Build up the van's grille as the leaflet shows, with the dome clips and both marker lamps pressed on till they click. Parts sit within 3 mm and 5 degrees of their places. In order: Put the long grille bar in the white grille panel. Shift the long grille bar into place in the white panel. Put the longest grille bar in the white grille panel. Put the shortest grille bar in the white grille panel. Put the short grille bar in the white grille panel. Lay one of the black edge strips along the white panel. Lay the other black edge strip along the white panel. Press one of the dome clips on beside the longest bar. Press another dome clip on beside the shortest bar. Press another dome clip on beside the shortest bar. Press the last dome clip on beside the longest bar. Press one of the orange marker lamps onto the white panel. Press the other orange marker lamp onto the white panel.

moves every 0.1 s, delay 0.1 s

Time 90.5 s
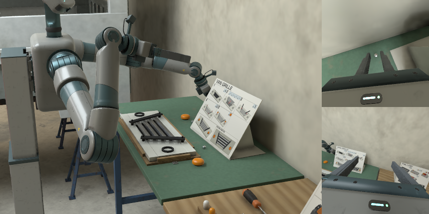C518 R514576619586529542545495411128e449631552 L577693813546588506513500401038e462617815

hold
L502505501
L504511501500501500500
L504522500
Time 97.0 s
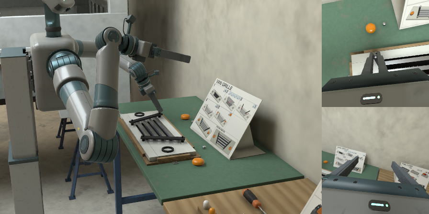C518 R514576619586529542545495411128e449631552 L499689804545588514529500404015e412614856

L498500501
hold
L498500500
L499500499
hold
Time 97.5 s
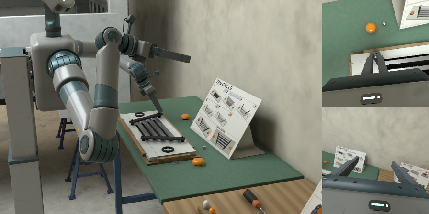C518 R514576619586529542545495411128e449631552 L499690804545588514529500404015e412614856

L500501500
L499502501
L499502501
hold
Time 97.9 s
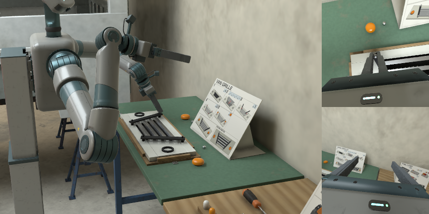C518 R514576619586529542545495411128e449631552 L499690804545588514529500404015e413614856

hold
hold
L499503500
L499506500
L499507500
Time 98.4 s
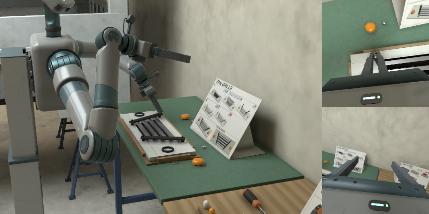C518 R514576619586529542545495411128e449631552 L499691804545588514529500404015e412614856

L499508500
hold
hold
L499504500
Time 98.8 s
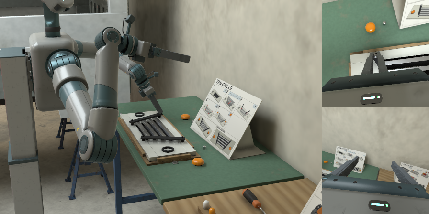C518 R514576618586529542545495411128e449631552 L499691804545588514529500404015e412615856

L499499500
L499498500
L499497500
hold
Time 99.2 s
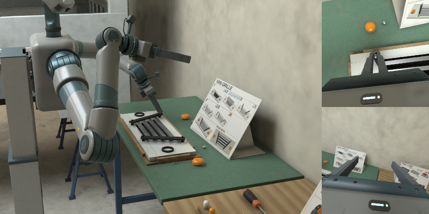C518 R515576619586529542545495411128e449631552 L499691804544589514530500404015e412615856

hold
hold
hold
L499498500500500499510
L499499500
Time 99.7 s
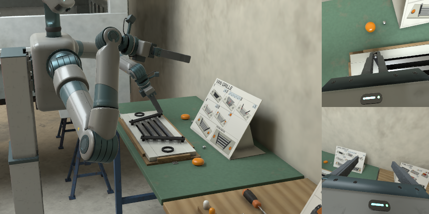C518 R514576619586529542545495411128e449631552 L499691804544589514529500404015e412615856

L498501500e501496501
Le502497500
hold
hold
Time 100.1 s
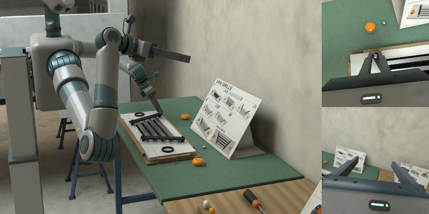C518 R514576619586529542545495411128e449631552 L499691804545588514529500404025e412614856

hold
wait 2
L499494501
L500487501
L506479500500501501500
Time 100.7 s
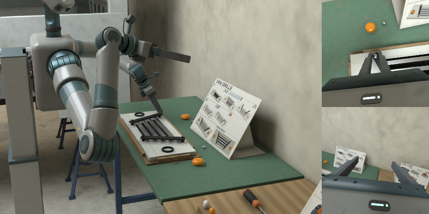C518 R514576619586529542545495411128e449631552 L499691804545588514529500404025e412614856

L515475499499502502504
L531483497499504503500
L544494497499505504505
L553505496498506506500e543498479
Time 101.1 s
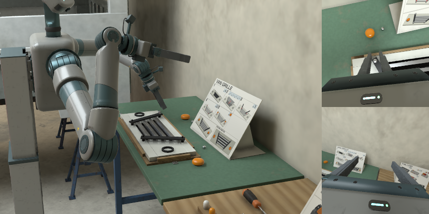C518 R514576619586529542545495411128e449631552 L505684804543589512527500404034e416611856

L557510496498507506504e546500475
L558514496498507506500e547500472
L557515496499507506500e547505468
L553514497499506505500e543505468
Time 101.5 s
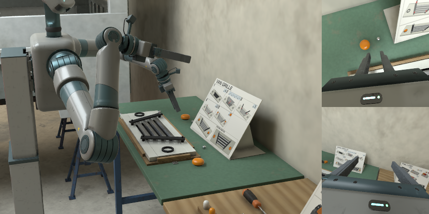C518 R515576619586529542545495411128e449631552 L525688802537593507519500402038e430610848

L547512497499506504500
L536509498
L525506499500503501500
L513504500
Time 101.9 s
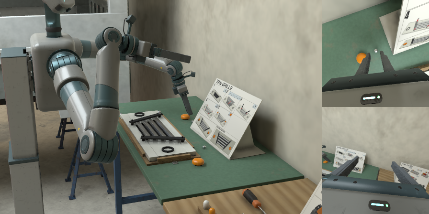C518 R515576618586529542545495411128e449631552 L540692801532595504513499401038e443612838

hold
L501500501
hold
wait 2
L501505501
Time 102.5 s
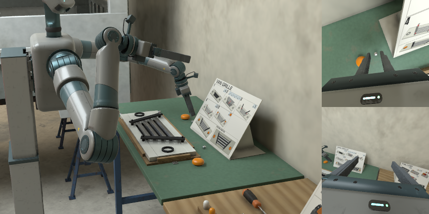C518 R514576619586529542545495411128e449631552 L543693801532595504512500401038e446613835

L504511501
L504522501
L502529500
L499528500
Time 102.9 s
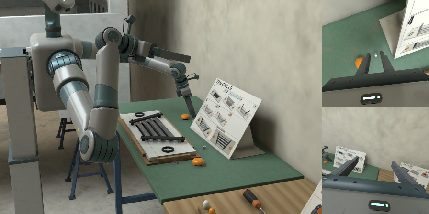C518 R514576619586529542545495411128e449631552 L544697801532595504512500401038e447614834

L499521501
L498512501
hold
hold
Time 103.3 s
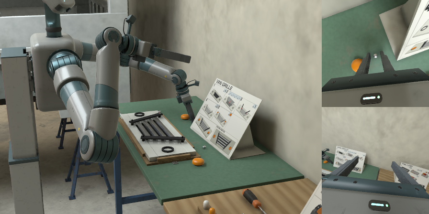C518 R514576619586529542545495411128e449631552 L544705801532595504512500401038e447619832

L499499500501500500469
hold
hold
hold
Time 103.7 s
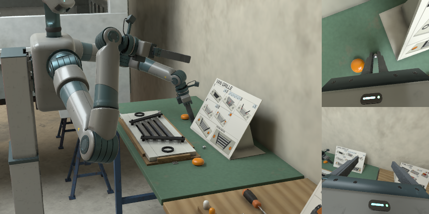C518 R514576619586529542545495411128e449631552 L544705801532595504512500401015e447619832

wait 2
L499492501
L498483500
L495468499499504499500
L490457497499509500500
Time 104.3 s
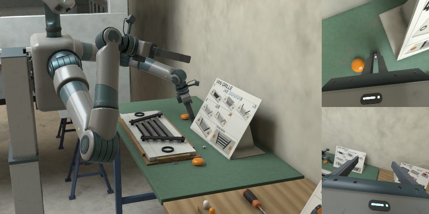C518 R515576619586529542545495411128e449631552 L544703801532595505512501401015e447618832

L480452494500514500500
L470453489500518500500e482473522
L457462486500520501500
L448470483499522501500
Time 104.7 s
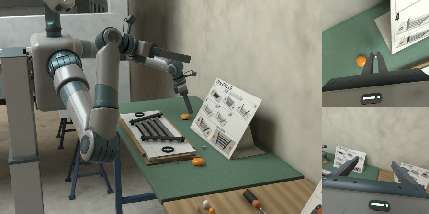C518 R514576619586529542545495411128e449631552 L539689799533594500499501400015e443611839

L443479481499524501500
L441485480499525501500
L440491480499525501500
L440495480499525501500e467495520
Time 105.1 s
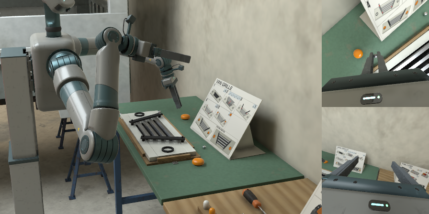C518 R514576619586529542545495411128e449631552 L522680793532594492473501404015e432606848

L440498480500525501500e470496517
L440500479500525501500e472496515
L439500479500525501500
L438501480499524501500
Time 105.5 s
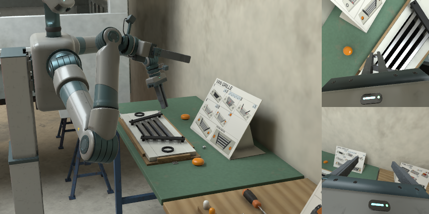C518 R514576619586529542545495411128e449631552 L503679786528594483447501415015e421604854

L436501480499524501500
L435503479499524501500
L438503480499522501500e475500509
L443505482500520501500e479501507
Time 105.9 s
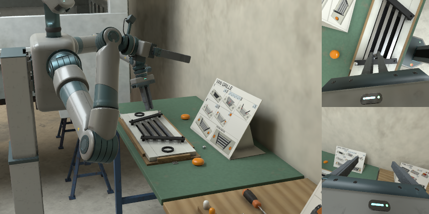C518 R514576619586529542545495411128e449631552 L482680780522594476426501433015e411604859

L452511485500517501500e483503506
L460517487500515501500e489506503
L474520492e494508501
L486519496500505500500e497509500
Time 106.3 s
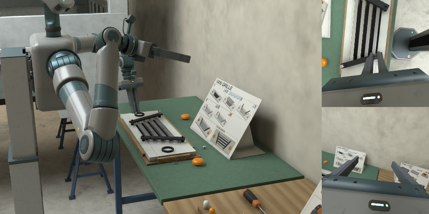C518 R514576619586529542545495411128e449631552 L465683774516595472413500450015e404605861

L494513499e499508499
hold
L499502500
hold
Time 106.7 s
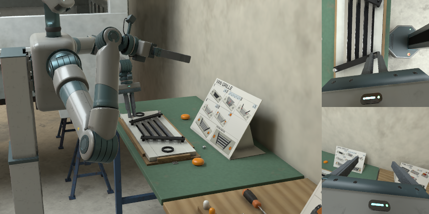C518 R514576619586529542545495411128e449631552 L462688773515595471411500454015e403608861

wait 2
L499500500
L499501499
L499503499
L499504499
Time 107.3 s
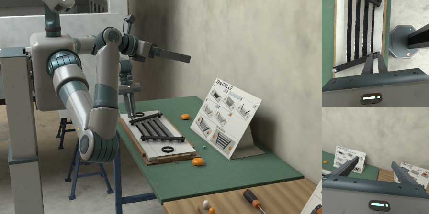C518 R514576619586529542545495411128e449631552 L462688773515595471411500454015e404608861

L499504500
L500502500
L500501500
hold
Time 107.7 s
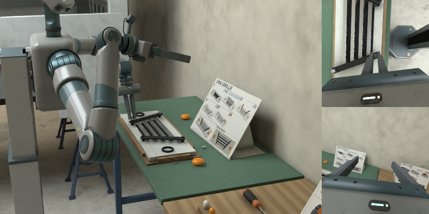C518 R514576619586529542545495411128e449631552 L462690773515595471411500454015e404609860

L499500501
L499501501
L498501501
L498501500
L498502500
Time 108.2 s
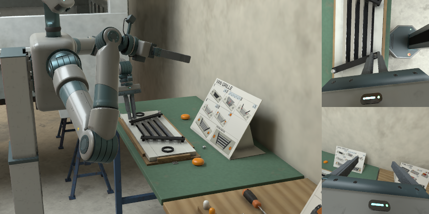C518 R514576619586529542545495411128e449631552 L462690773515595471411500454015e404609860

L499502500
L499502500
hold
hold
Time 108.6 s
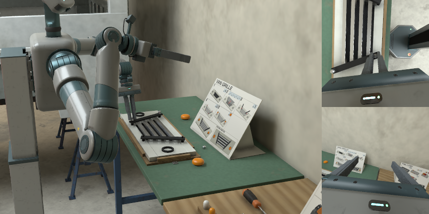C518 R514576619586529542545495411128e449631552 L462691773515595471411500454015e404610860

L499500500
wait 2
L499503500
L499506500
L499508500
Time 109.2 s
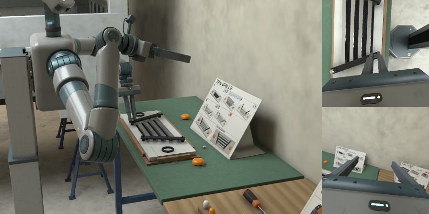C518 R514576619586529542545495411128e449631552 L462692773515595472411500454015e404610860

L499508500
L499509500500501500500
L499507500
L499503500
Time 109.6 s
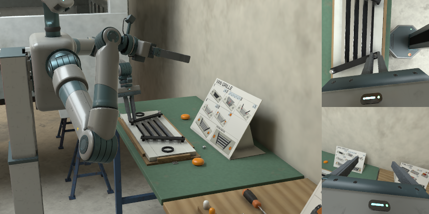C518 R514576619586529542545495411128e449631552 L462692773516594471411501454015e403610860

L499500500
L499498500
L499497500
hold
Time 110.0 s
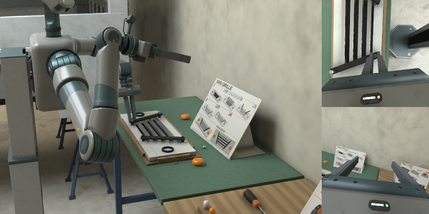C518 R515576619586529542545495411128e449631552 L462692773515595471411500455014e403610860

hold
hold
L499498500500500500511
L499499500
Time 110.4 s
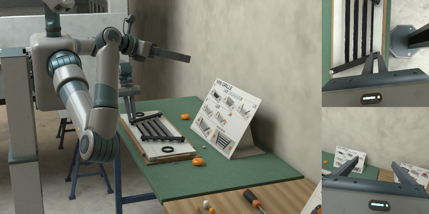C518 R514576619586529542545495411128e449631552 L462692773515595471411500455014e404610860

L499500500
L499501500
hold
hold
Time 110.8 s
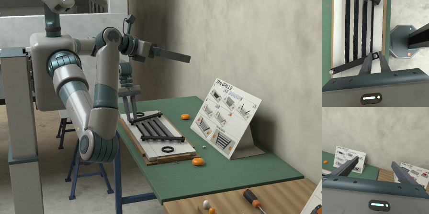C518 R514576619586529542545495411128e449631552 L462692773515595471411500455025e404610860

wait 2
R502504502500500501500 L498492500
R508511504499500502492 L498485502500499500500
R519521507498500504500 L497478507500495500500
R529530508497500505494 L496477513500489500500
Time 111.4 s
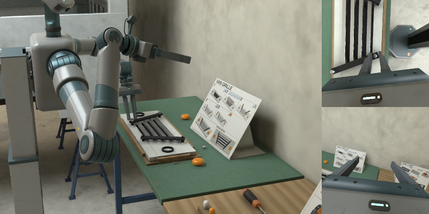C518 R516577619586530542545495411120e449631552 L462690773515595471411500455025e403609860

R538536511497500506500 L494482521500484500500
R542539514497500506493 L493490528501480500503e472489508
R539542523497500507500 L495497533501478500500
R534544532496501508493 L496500534501477500500
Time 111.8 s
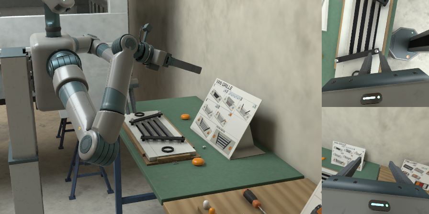C518 R527588622583537541546496411107e449633553 L461684779519595474419500441028e396606863

R526543539496501508500 L496502533500477501500
R520541541496500508493e509450488 L496502530500478501500
R514536538496500508500 L495503526501481501500
R509531531497500507500e515460497 L495502521501484500503
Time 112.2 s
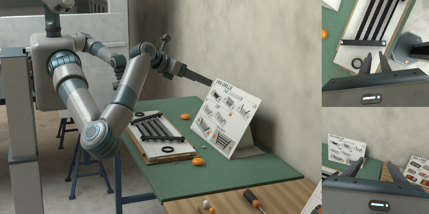C518 R538603634580547538545496411093e451624550 L460684790524595480437500422028e387604865

R505527526498500506500e525495512 L496502517501486500500
R504526526498500505493e536526528 L496502516500487500500
R503531533497500507500e545539538 L495503519500484500500
R501537542496500509493 L494503523500481501500
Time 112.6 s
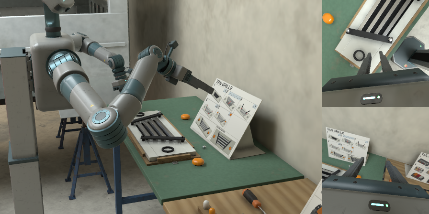C518 R541613644576554536545497411086e458618552 L459685797527595486452500412031e382604865

R496542549495500510500 L492504526501478501500
R492545550495500511493 L491504527501477501503
R487547549494500511500 L490505526501477501500
R484548546494500512491 L489504525500477501503
